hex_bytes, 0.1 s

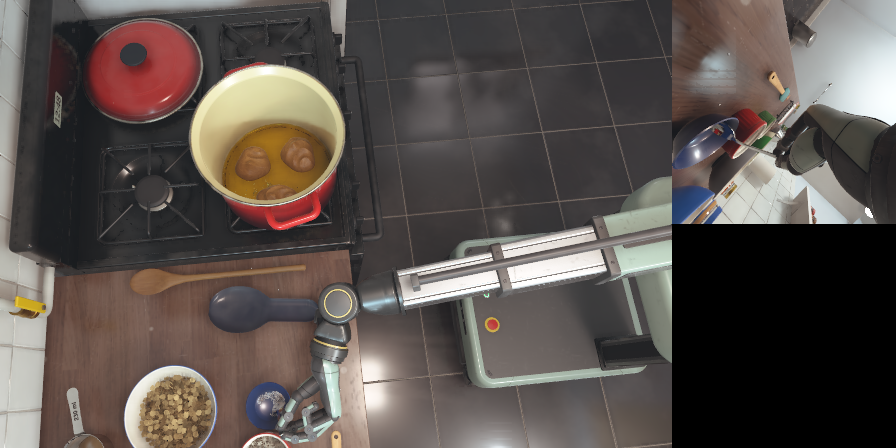R -77 949 -73, -78 7 -62, 61 26 -75, 0, tips 14 40 124, 24 50 126, 5 52 125, -11 43 56. Camera 1059, 1 96 29, 100 -1 0

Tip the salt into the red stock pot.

81480B7F16C480F7A1FFF800800800800800800800800800800800800
